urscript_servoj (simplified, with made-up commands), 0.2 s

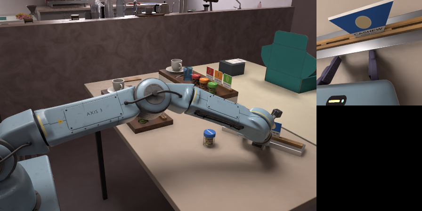R joints -2 78 -40 44 78 57 85, 879 -70 19, 65 31 -69, 42 -91 -1, 72. Torso joints 526. Base. Camera 178 -633 542, 40 81 -42, 89 -45 0
servoj([-0.0320, 1.3577, -0.6994, 0.7694, 1.3557, 0.9884, 1.4867])
rq_move(0)
set_torso([0.526])
set_base([0.000, 0.000, 0.0000])

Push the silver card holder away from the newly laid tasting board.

servoj([-0.0240, 1.3724, -0.7024, 0.7342, 1.3555, 0.9827, 1.5097])
set_base([0.000, 0.000, -0.0001])
